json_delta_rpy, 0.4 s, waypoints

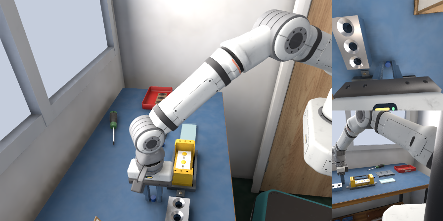R 547 489 815, 0 -1 -100, 96 29 -1, 23. Camera 318 852 1371, 38 -76 -54, -90 -43 -3

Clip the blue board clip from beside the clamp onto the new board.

{"arm": {"position": {"x": -0.1, "y": -0.6, "z": 4.5}, "grip": 0.00}}
